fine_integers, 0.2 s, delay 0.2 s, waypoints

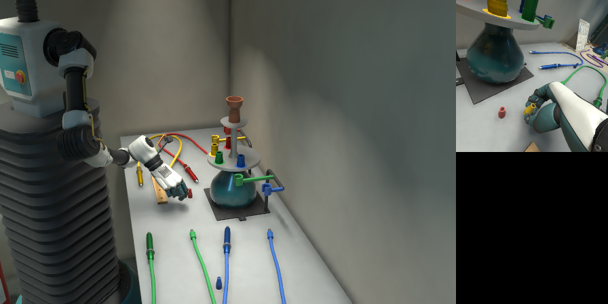R 140 -475 44, 30 -10 -95, -27 -96 1, 7, tips 16 36 124, 25 62 125, 5 55 125, -10 43 56, -22 42 51. Base. Camera -1004 -1332 922, 78 45 -44, 50 -86 1
14034,-47466,4424,30164,-4073,4928,738,1625,3621,12375,2451,6183,12523,535,5536,12524,-1017,4318,5597,-2202,4203,5104,0,0,0

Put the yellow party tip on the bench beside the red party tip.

13030,-47406,1463,30388,-3985,4807,77,1620,4859,11976,2247,5414,12283,583,4799,12147,-976,4211,5598,-2126,4081,5232,14,20,-1
